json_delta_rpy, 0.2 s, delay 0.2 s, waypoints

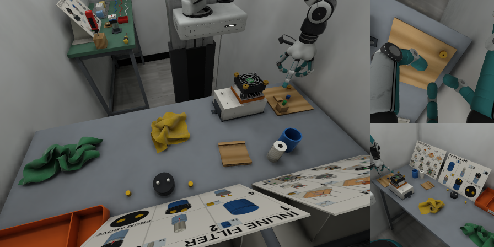R 414 346 105, -2 2 -100, 47 88 1, 36, tips 0 -26 132, 113 -36 129, 15 21 133, -15 21 132, -113 -36 129. Base. Camera 979 -234 578, -64 9 -76, 20 98 -6

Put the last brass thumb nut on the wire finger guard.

{"arm": {"position": {"x": -3.4, "y": 11.0, "z": -58.9}, "rotation": {"roll": -0.8, "pitch": -1.5, "yaw": 28.7}, "grip": 0.22, "thumb": {"thumb_x": 0.0, "thumb_y": -0.7, "thumb_z": 0.2}, "index": {"index_x": 0.1, "index_y": 0.0, "index_z": -0.1}, "middle": {"middle_x": 0.0, "middle_y": -0.5, "middle_z": -0.1}, "ring": {"ring_x": 0.0, "ring_y": -0.1, "ring_z": 0.0}, "little": {"little_x": 0.7, "little_y": 0.0, "little_z": 0.9}}, "base": {"forward": 0.2, "left": -0.1, "turn_left": 0.0}}
